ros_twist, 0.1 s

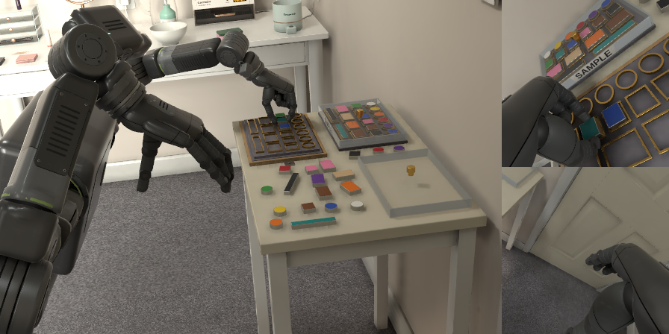R 368 -328 263, 0 0 -100, 100 0 0, 96, tips 15 -12 123, 21 106 124, 4 106 125, -13 107 122, -28 104 102. L 544 440 37, 2 0 -100, -100 -9 -2, 11, tips 15 -28 124, 15 -65 125, 7 -45 63, -10 -42 56, -22 -41 51. Base. Camera 478 -1168 684, -1 90 -44, 100 -2 -8

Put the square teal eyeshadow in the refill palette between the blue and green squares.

right_twist: {linear: {x: 0.000, y: 0.000, z: 0.000}, angular: {x: 0.00, y: 0.00, z: 0.00}}
right_gripper: {position: 0.096}
right_thumb: {thumb_x: 0.000, thumb_y: 0.000, thumb_z: 0.000}
right_index: {index_x: 0.000, index_y: 0.000, index_z: 0.000}
right_middle: {middle_x: 0.000, middle_y: 0.000, middle_z: 0.000}
right_ring: {ring_x: 0.000, ring_y: 0.000, ring_z: 0.000}
right_little: {little_x: 0.000, little_y: 0.000, little_z: 0.000}
left_twist: {linear: {x: 0.000, y: 0.000, z: 0.000}, angular: {x: 0.00, y: 0.00, z: 0.00}}
left_gripper: {position: 0.012}
left_thumb: {thumb_x: 0.000, thumb_y: 0.025, thumb_z: 0.005}
left_index: {index_x: 0.000, index_y: -0.026, index_z: 0.005}
left_middle: {middle_x: 0.000, middle_y: 0.000, middle_z: 0.000}
left_ring: {ring_x: 0.000, ring_y: 0.000, ring_z: 0.000}
left_little: {little_x: 0.000, little_y: 0.000, little_z: 0.000}
cmd_vel: {linear: {x: 0.000, y: 0.000}, angular: {z: 0.00}}
